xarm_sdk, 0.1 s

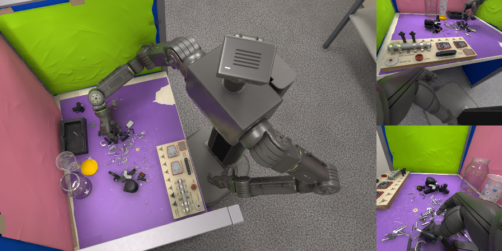R 383 -285 62, -35 44 -83, 77 63 0, 13, tips 13 21 104, 13 57 106, 5 36 62, -8 34 55, -18 32 50. L 120 126 41, -48 -49 -73, -88 30 38, 81, tips 13 10 103, 18 -89 104, 3 -90 105, -11 -90 102, -24 -88 86. Base. Camera 457 249 1385, -25 -26 -93, -79 61 4
right.set_servo_cartesian([382.7, -284.8, 62.4, 179.7, -34.3, 129.4])
right.set_gripper_position(138)
right.move_thumb(12.7, 21.1, 104.3)
right.move_index(13.2, 57.2, 105.5)
right.move_middle(5.1, 36.4, 62.3)
right.move_ring(-8.1, 33.7, 55.3)
right.move_little(-18.2, 32.4, 49.9)
left.set_servo_cartesian([120.4, 126.3, 41.3, 152.5, -35.0, -92.4])
left.set_gripper_position(850)
left.move_thumb(12.7, 10.4, 103.3)
left.move_index(17.7, -89.0, 104.3)
left.move_middle(3.3, -89.5, 105.2)
left.move_ring(-10.5, -90.1, 102.1)
left.move_little(-23.7, -87.9, 85.7)
base.move(0.0, 0.0, 0.0)

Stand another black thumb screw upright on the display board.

right.set_servo_cartesian([382.5, -285.6, 62.1, 179.9, -34.2, 129.4])
right.set_gripper_position(141)
right.move_thumb(13.0, 21.6, 104.4)
right.move_index(13.1, 57.0, 105.5)
right.move_middle(4.8, 36.6, 62.1)
right.move_little(-17.4, 32.9, 50.4)
left.set_servo_cartesian([120.1, 126.4, 41.4, 152.6, -35.0, -92.4])
base.move(-0.1, -0.1, 0.0)
